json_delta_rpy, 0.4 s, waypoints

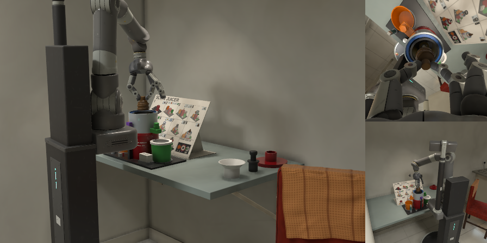R 352 216 1042, -1 -12 -99, 79 -60 7, 18, tips 0 -23 175, 30 94 176, 0 19 177, -30 95 176. Base. Camera -757 -1759 1317, 55 82 -17, 83 -56 -1

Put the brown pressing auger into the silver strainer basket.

{"arm": {"position": {"x": -0.6, "y": -0.5, "z": -25.8}, "rotation": {"roll": 0.1, "pitch": 0.0, "yaw": 0.1}, "grip": 0.02, "thumb": {"thumb_x": 0.0, "thumb_y": 10.7, "thumb_z": -3.9}, "index": {"index_x": 0.0, "index_y": 0.7, "index_z": 0.1}, "middle": {"middle_x": 0.0, "middle_y": -15.3, "middle_z": -5.5}, "ring": {"ring_x": 0.0, "ring_y": 0.7, "ring_z": 0.1}}}
